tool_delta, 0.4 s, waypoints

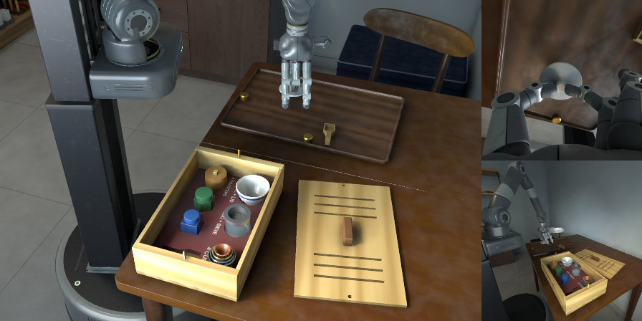R 166 874 1405, 0 100 -2, 0 -2 -100, 12, tips 0 -20 158, 30 108 170, 0 15 160, -30 111 168. Base. Camera 936, 0 64 77, 100 -1 0

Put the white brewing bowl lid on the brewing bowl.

R468610476500501440489t500506497i500493504m500491496r500499500 B500500500
